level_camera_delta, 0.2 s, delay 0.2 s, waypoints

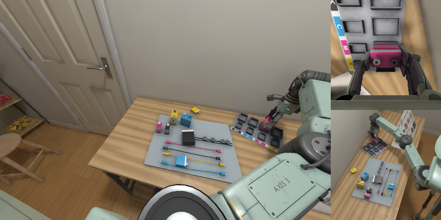R 577 455 399, 0 100 1, 65 0 76, 59. Base. Head 19 43. Camera 523, 0 68 73, 100 0 0

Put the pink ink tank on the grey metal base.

R500502500499500500509 B500500500
